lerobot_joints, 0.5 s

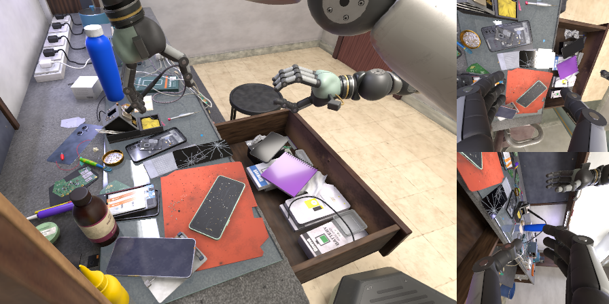R joints 83 -10 -98 75 2 -9 86, 516 435 167, 22 97 -14, 3 13 99, 34, tips 0 -27 145, 23 25 146, 0 25 146, -23 25 146. L joints -42 136 -27 37 -29 95 -158, 468 722 227, 4 -24 -97, 17 -95 25, 95, tips 0 57 145, 23 -55 147, 0 -55 147, -23 -55 147. Torso joints 551. Camera -27 682 514, 70 -15 -70, -19 -98 2
{"right_j1.pos": 83.3, "right_j2.pos": -10.1, "right_j3.pos": -98.4, "right_j4.pos": 75.0, "right_j5.pos": 1.6, "right_j6.pos": -8.7, "right_j7.pos": 86.1, "right_grip.pos": 27, "right_thumb_x.pos": 0.0, "right_thumb_y.pos": -26.8, "right_thumb_z.pos": 144.5, "right_index_x.pos": 23.0, "right_index_y.pos": 25.1, "right_index_z.pos": 146.2, "right_middle_x.pos": 0.0, "right_middle_y.pos": 25.1, "right_middle_z.pos": 146.2, "right_ring_x.pos": -23.0, "right_ring_y.pos": 25.1, "right_ring_z.pos": 146.2, "left_j1.pos": -42.2, "left_j2.pos": 136.4, "left_j3.pos": -26.7, "left_j4.pos": 37.5, "left_j5.pos": -29.0, "left_j6.pos": 94.8, "left_j7.pos": -157.6, "left_grip.pos": 75, "left_thumb_x.pos": 0.0, "left_thumb_y.pos": 57.3, "left_thumb_z.pos": 145.2, "left_index_x.pos": 23.0, "left_index_y.pos": -55.4, "left_index_z.pos": 147.1, "left_middle_x.pos": 0.0, "left_middle_y.pos": -55.4, "left_middle_z.pos": 147.1, "left_ring_x.pos": -23.0, "left_ring_y.pos": -55.4, "left_ring_z.pos": 147.1, "t1.pos": 551.4}

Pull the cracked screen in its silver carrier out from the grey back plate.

{"right_j1.pos": 83.5, "right_j2.pos": -10.0, "right_j3.pos": -97.8, "right_j4.pos": 75.2, "right_j5.pos": 1.1, "right_j6.pos": -8.9, "right_j7.pos": 86.2, "right_grip.pos": 27, "right_thumb_x.pos": 0.0, "right_thumb_y.pos": -26.7, "right_thumb_z.pos": 144.6, "right_index_x.pos": 23.0, "right_index_y.pos": 25.2, "right_index_z.pos": 146.2, "right_middle_x.pos": 0.0, "right_middle_y.pos": 25.2, "right_middle_z.pos": 146.2, "right_ring_x.pos": -23.0, "right_ring_y.pos": 25.2, "right_ring_z.pos": 146.2, "left_j1.pos": -42.4, "left_j2.pos": 136.5, "left_j3.pos": -26.9, "left_j4.pos": 36.7, "left_j5.pos": -28.8, "left_j6.pos": 95.5, "left_j7.pos": -157.5, "left_grip.pos": 76, "left_thumb_x.pos": 0.0, "left_thumb_y.pos": 57.3, "left_thumb_z.pos": 144.8, "left_index_x.pos": 23.0, "left_index_y.pos": -55.8, "left_index_z.pos": 147.0, "left_middle_x.pos": 0.0, "left_middle_y.pos": -55.8, "left_middle_z.pos": 147.0, "left_ring_x.pos": -23.0, "left_ring_y.pos": -55.8, "left_ring_z.pos": 147.0, "t1.pos": 502.9}
